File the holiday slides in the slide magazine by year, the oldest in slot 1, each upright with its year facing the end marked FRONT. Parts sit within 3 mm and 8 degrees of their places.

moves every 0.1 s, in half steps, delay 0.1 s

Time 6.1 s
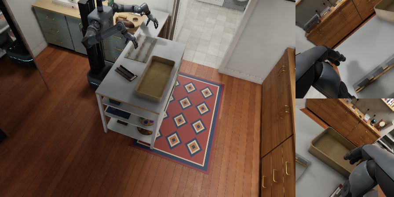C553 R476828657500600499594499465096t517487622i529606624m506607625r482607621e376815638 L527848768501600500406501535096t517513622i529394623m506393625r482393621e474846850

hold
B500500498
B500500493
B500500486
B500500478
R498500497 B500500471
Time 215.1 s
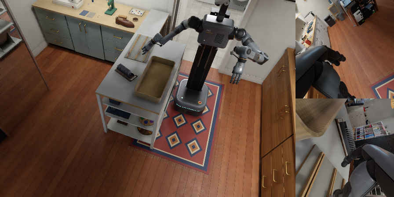C553 R509877692444581519455489411035t516511623i527582625m506543575r487540567e618828751 L691805540500600499528501596096t517513622i529394623m506393625r482393621e769804599

R541506586502490498500e546428541
R536508577502492498500e561476510
R530510561500496500500e561506492
R522512542e545510489
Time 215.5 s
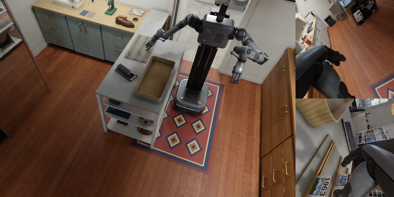C553 R518878710443581515461490409035t516511623i527582625m506543575r487540567e629816759 L691804541500600499528501596096t517513622i529394623m506393625r482393621e769804599

R510508521e521506494
R503504506e508500499
hold
R500504500
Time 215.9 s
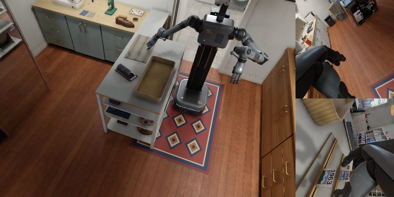C553 R520879714443581515461490408035t516511623i527582625m506543575r487540567e635817758 L691805540500600499528501596096t517513622i529394623m506393625r482393621e769804599

R500506500
R502516502
R502524502500498498500
R500526502
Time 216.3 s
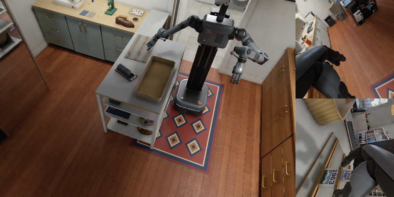C553 R520881714443581515461490408035t516511623i527582625m506543575r487540567e635817758 L691805540500600499528501596096t517513622i529394623m506393625r482393621e769804599

R500524500
hold
hold
hold
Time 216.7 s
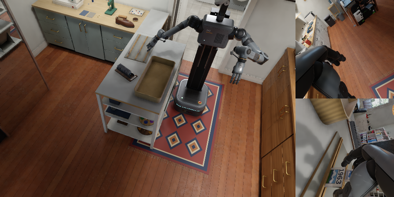C553 R520884714444581514462490408035t516511623i527582625m506543575r487540567e634818758 L691805540500600499528501596096t517513622i529394623m506393625r482393621e769804599

R500502500
Rt501504501i500496500
Rt500505501i499495500
hold
Rt500503500i500495500
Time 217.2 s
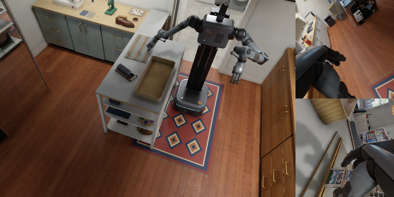C553 R520884714444581514462490408031t517513624i526579625m506543575r487540567e634818758 L691805540500600499528501596096t517513622i529394623m506393625r482393621e769804599

Rt501501500i500497500m500500499
Rm500500498r500501498
R500498500t501504499i500496499m500500497r500500497
R498482500m500500497e506496501
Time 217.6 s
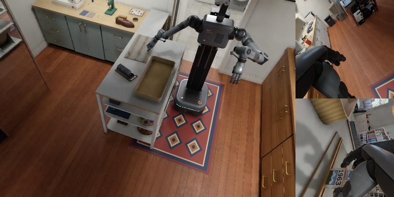C553 R520884714444581514462490408030t517514624i526577625m506543574r487540566e634818758 L691805540500600499528501596096t517513622i529394623m506393625r482393621e769804599

R496466500m500500497r500500498e506492503
R488454501e501490506
R476446496e490496503
R462440480500502500500e479526488
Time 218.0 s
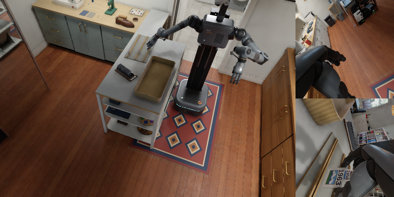C553 R519877714444581514462490408029t517514623i526576625m506544571r487540563e634817758 L691805540500600499528501596096t517513622i529394623m506393625r482393621e769804599

R451446457502506500500e463550476
R453470430504510498500e452572459
R458490408504512498500e444580443
R461498399504512500500e439576434
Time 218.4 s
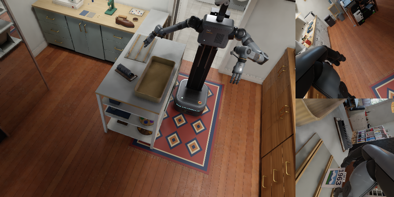C553 R510867705445582517458491410029t517514623i526576625m506543570r487541563e627826753 L691805541500600499528501596096t517513622i529394623m506393625r482393621e769804599

R461498399504512500500e433566433
R462500401504512500500e430556429
R462500399504512500500e428546425
R462500399504510500500e428536421
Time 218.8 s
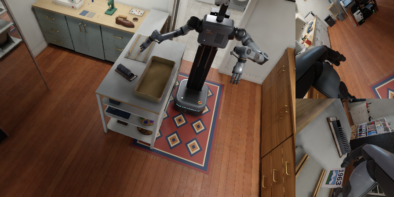C553 R502866684448582525450494414029t517514623i526576625m506543570r487541563e613841738 L691805540500600499528501596096t517513622i529394623m506393625r482393621e769804599

R462500399504510498500
R462500401504512498500t500503500i500497500m500500499r500500499
R462498401504512500500
R462498401504510500500
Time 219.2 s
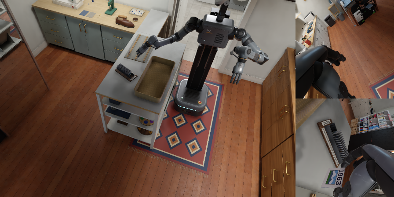C553 R493865663452582531442498418029t517514623i526577625m506544570r487541563e597848721 L691805540500600499528501596096t517513622i529394623m506393625r482393621e769804599

R462500401502510500500
R462500401502512500500
R462500401504512500500
R462500399504510498500
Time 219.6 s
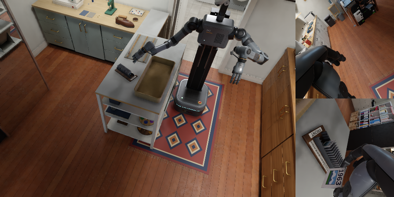C553 R485865642456581538435500424030t517514623i526577625m506543570r487541562e585848700 L691805540500600499528501596096t517513622i529394623m506393625r482393621e769804599

R464502403502510498500
R467504413502510500500
R473512428502508500500
R483524451
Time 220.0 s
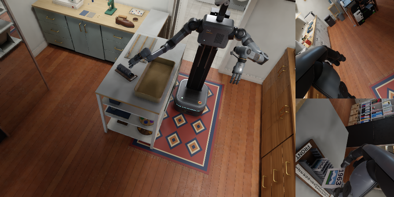C553 R477864622460581543429503430030t517514623i526577625m506543570r487541562e575841679 L691805540500600499528501596096t517513622i529394623m506393625r482393621e769804599

R489530471
R495522488500500500500
hold
hold
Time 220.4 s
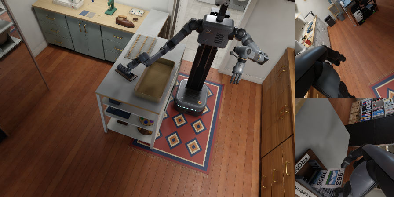C553 R474869614462581545428504431030t517514623i526577625m506543570r487541562e573837671 L691805540500600499528501596096t517513622i529394623m506393625r482393621e769804599

R502518502498500500500
R502532502496500500500
R500536502
R498530502
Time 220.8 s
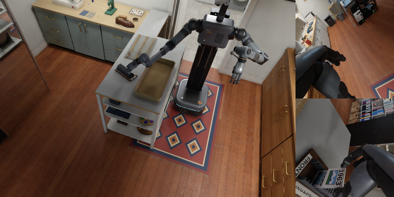C553 R474872614462581544428503431030t517514623i526577625m506543570r487541562e574838671 L691805540500600499528501596096t517513622i529394623m506393625r482393621e769804599

R500524500
R502520500
R500512498498500502500
R500506500496502504500
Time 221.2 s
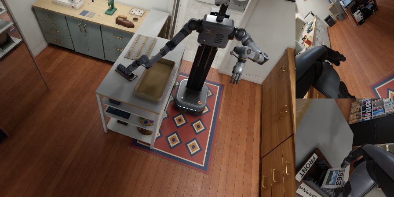C553 R474877615462581544428503431030t517514623i526577625m506543570r487541562e575839671 L691805540500600499528501596096t517513622i529394623m506393625r482393621e769804599

R502506502493500507500
R503508506489500509500
R505512508489500509500
R505516506491500507500
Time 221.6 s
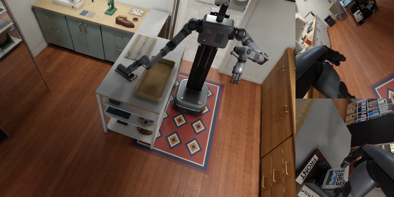C553 R474878615458582540427496431030t517514623i526577625m506543570r487541562e576841674 L691805540500600499528501596096t517513622i529394623m506393625r482393621e769804599

R504520504494500505500
R502522502496500504500
R500520502
R500514502
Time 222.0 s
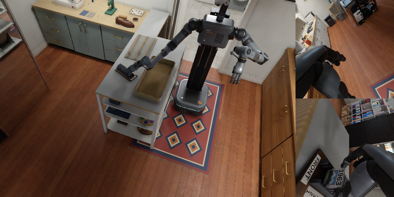C553 R475882615454582535428489432030t517514623i526577625m506543570r487541562e579843677 L691805540500600499528501596096t517513622i529394623m506393625r482393621e769804599

hold
hold
hold
Rt500502500i500498500
Rt500499500i500499500
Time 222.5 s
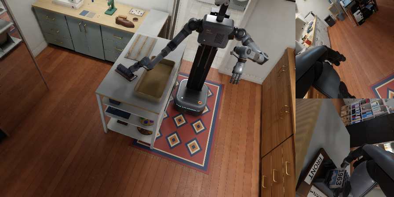C553 R475883616454582535428489432030t516513623i526577625m506543570r487541562e579843677 L691805540500600499528501596096t517513622i529394623m506393625r482393621e769804599

Ri500501500
Rt500498500i500502500
Rt500498500i500503500
Rt500497500i500503500
Rt500498500i500503500m500500502r500500502
Rm500500503r500500503
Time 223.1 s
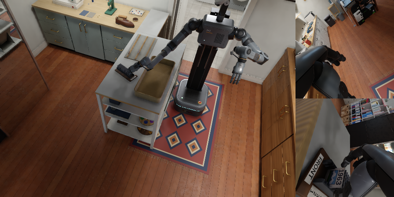C553 R475883616454582535428489432034t516511623i527580625m506543570r487541562e579843677 L691805540500600499528501596096t517513622i529394623m506393625r482393621e769804599

R500494502m500500504r500500503
R499478508t501500500m500500503r500500502
R495468531r500500502
R492468561m500500501
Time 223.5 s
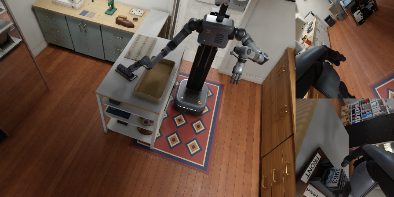C553 R475880617454582535428489432036t517510623i527581625m506543574r487540565e579843678 L691805540500600499528501596096t517513622i529394623m506393625r482393621e769804599

R491478585500494498500
R490490600498486496500
R489498606498480496500
R487500606498480496500
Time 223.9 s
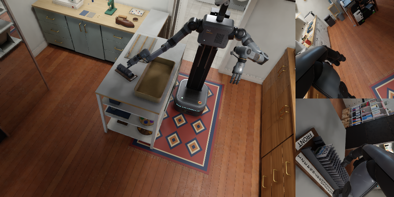C553 R473876636453583531433489427036t517510623i527581625m506543574r487540567e580845692 L691805540500600499528501596096t517513622i529394623m506393625r482393621e769804599

R487500606498482496500
R489502606500482496500
R489502606500482496500
R489502608498482496500
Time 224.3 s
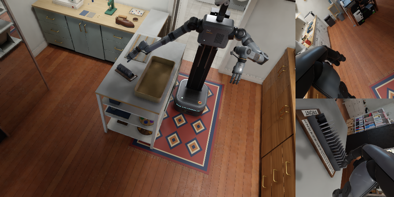C553 R470876658451584524444490418036t517510623i527581625m506543574r487540567e581841713 L691805540500600499528501596096t517513622i529394623m506393625r482393621e769804599

R489502608498482496500
R489502606498482496500
R489504604498484496500
R488506602498486496500
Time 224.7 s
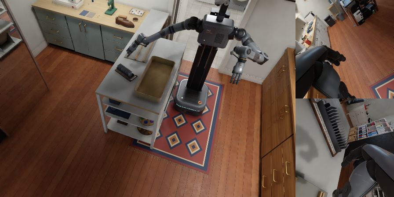C553 R468876681450585516455490411036t517510623i527581625m506543574r487540567e581830732 L691805540500600499528501596096t517513622i529394623m506393625r482393621e769804599

R491508587498490496500
R493510567500494498500
R496510543
hold
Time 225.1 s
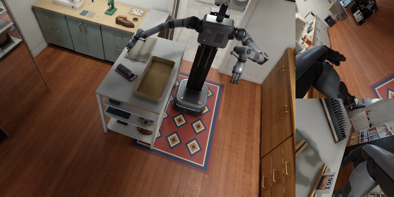C553 R466877698450586512461490408036t517510623i527581625m506543574r487540567e580820740 L691805541500600499528501596096t517513622i529394623m506393625r482393621e769804599

R500504502
hold
hold
R500516500
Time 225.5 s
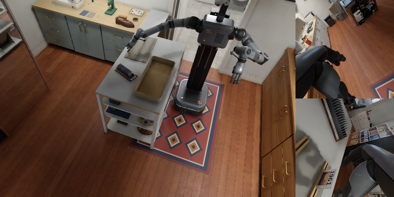C553 R466878699450586512461491408036t517510623i527581625m506543574r487540567e581820741 L691805540500600499528501596096t517513622i529394623m506393625r482393621e769804599

R500530500500500502500
R500536502
R500530500
R500518500
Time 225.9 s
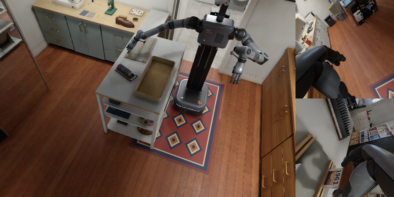C553 R466883699450586512461490408036t517510623i527581625m506543574r487540567e581822739 L691805540500600499528501596096t517513622i529394623m506393625r482393621e769804599

hold
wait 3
Rt500503500i500497500
Rt500505500i500495500
hold
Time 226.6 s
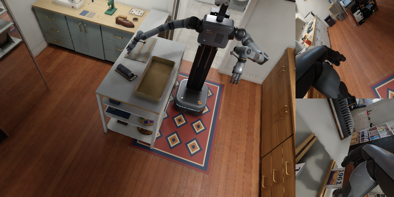C553 R466884699450586512461490408035t517511623i527581625m506543574r487540567e580822739 L691805540500600499528501596096t517513622i529394623m506393625r482393621e769804599

Rt500504500i500495500
Rt500501500i500498500
Rt500502500i500497500m500500499r500500498
R500500500t500503500i500496500m500500498r500500497
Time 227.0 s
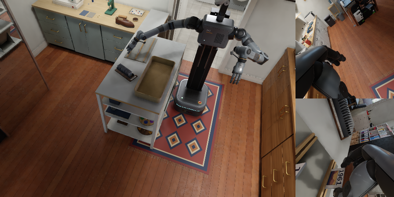C553 R466884699450586512461490408030t517514623i526577625m506543574r487540567e580822739 L691805540500600499528501596096t517513622i529394623m506393625r482393621e769804599

R498484500t500504500m500500497
R496468500r500500498
R488450501
R479442496500502500500
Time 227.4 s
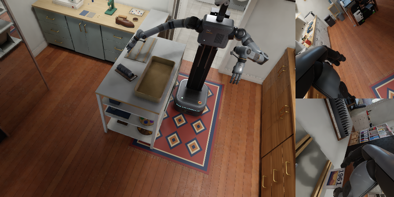C553 R465879699450586512461490408029t517514624i526577625m506543571r487541564e580821740 L691805540500600499528501596096t517513622i529394623m506393625r482393621e769804599

R479442470502506500500t501504500i500496499m500500499r500500499
R486450441502508498500
R501470415504512498500
R514488400504514498500
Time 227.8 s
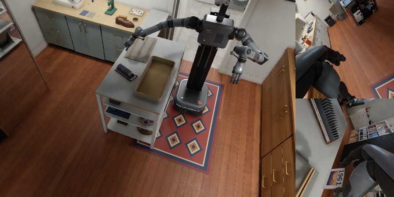C553 R462867691451586516457492410029t517514624i526576625m506543571r487541563e577817739 L691805541500600499528501596096t517513622i529394623m506393625r482393621e769804599

R519498393504514498500
R519498393504514500500
R517498394504514500500
R517498396504514498500
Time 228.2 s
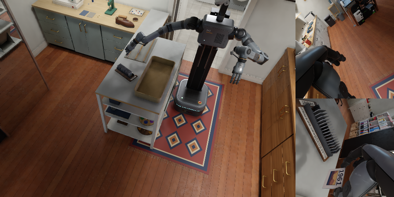C553 R466866668454586523447495415029t517514624i526576625m506543570r487541562e574824730 L691805540500600499528501596096t517513622i529394623m506393625r482393621e769804599

R519500395504514498500
R519498395504514498500
R519498395504514498500
R519498395504514498500
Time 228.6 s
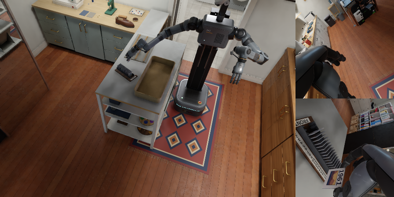C553 R470865646459586530438499421029t517514624i526576625m506543570r487541562e569829715 L691805540500600499528501596096t517513622i529394623m506393625r482393621e769804599

R519498393504514498500
R517498396504514498500
R516504406504512498500
R516510420504512498500
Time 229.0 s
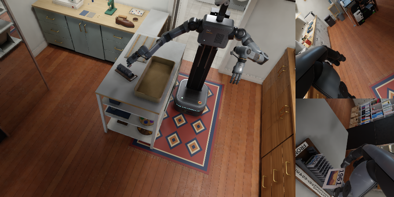C553 R474865624465586537430502428029t517514624i526576625m506543570r487541562e565831695 L691805540500600499528501596096t517513622i529394623m506393625r482393621e769804599

R512520440
R508528463
R504524483
hold
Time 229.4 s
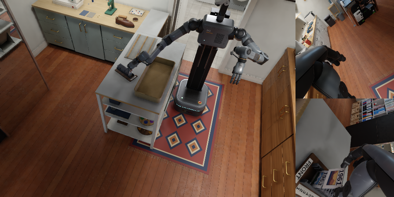C553 R477869613467586540427504432029t517514624i526576625m506543570r487541562e565831681 L691805540500600499528501596096t517513622i529394623m506393625r482393621e769804599

hold
hold
R500514500502502502500
R500526500502504502500
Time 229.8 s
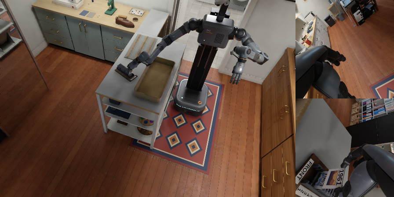C553 R476869613467586540427504432029t517514624i526576625m506543570r487541562e565831681 L691805540500600499528501596096t517513622i529394623m506393625r482393621e769804599

R500532498
R500532500
R502526502502500500500
R500518502
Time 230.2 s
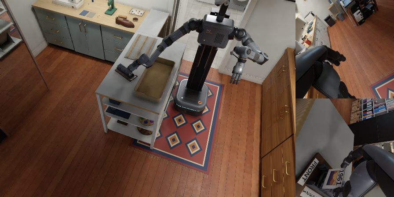C553 R477876613467585541426504433029t517514624i526576625m506543570r487541562e566832679 L691805540500600499528501596096t517513622i529394623m506393625r482393621e769804599

R498510498498500502500
R498506498496500502500
R502506502493500507500
R505508506489500509500
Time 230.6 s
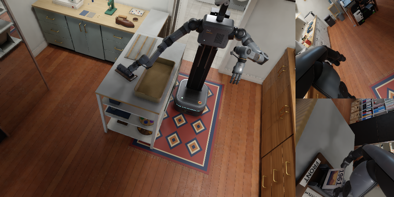C553 R476877612466585540426502433029t517514624i526576625m506543570r487541562e567832679 L691805540500600499528501596096t517513622i529394623m506393625r482393621e769804599

R505512508489500509500
R505516508491500507500
R504522504492500505500
R502522502496500504500
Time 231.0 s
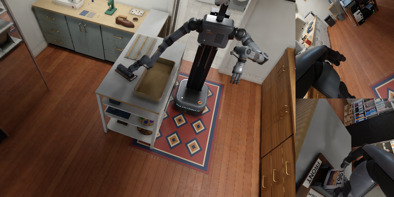C553 R477880613461586534426492433029t517514624i526576625m506543570r487541562e569835684 L691805541500600499528501596096t517513622i529394623m506393625r482393621e769804599

R502518502
R500514502
R500508500
hold
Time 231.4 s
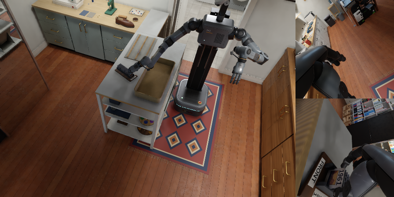C553 R477883614460585533426491433029t517514624i526576625m506543570r487541562e570837685 L691805540500600499528501596096t517513622i529394623m506393625r482393621e769804599

hold
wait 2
Rt500502500i500498500
Rt501500500i500499500
Rt500499500i500501500
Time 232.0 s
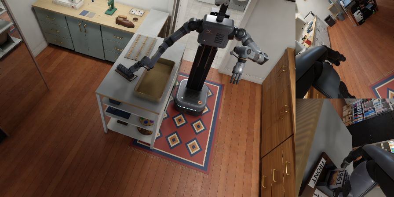C553 R477883614460585533426491433030t517514624i526577625m506543570r487541562e570837684 L691805540500600499528501596096t517513622i529394623m506393625r482393621e769804599

Rt500498500i500502500
Rt500498500i500503500
Rt500497500i500503500
Rt500498500i500503500m500500501r500500501
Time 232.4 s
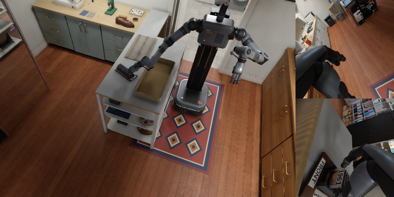C553 R477883614460585533426491433032t517512624i526579625m506543570r487541562e570837684 L691805540500600499528501596096t517513622i529394623m506393625r482393621e769804599

Rt500499500m500500503r500500503
R500494504
R501480510m500500503r500500503
R505472530
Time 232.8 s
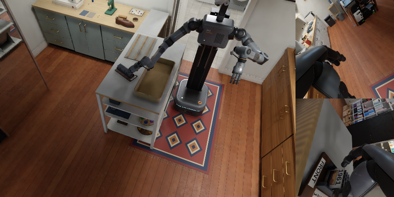C553 R477882614459585533426491433035t517510624i527581625m506543573r487540565e570837685 L691805540500600499528501596096t517513622i529394623m506393625r482393621e769804599

R510472561
R513480585498494500500
R516490597498488498500
R517498603498484496500e516482615
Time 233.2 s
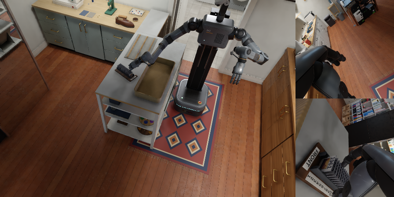C553 R479877625459585532428490432035t517510624i527581625m506543574r487540566e571837698 L691805540500600499528501596096t517513622i529394623m506393625r482393621e769804599

R517502603498482496500
R517502603500484496500
R517502605500484496500
R517502605498484496500
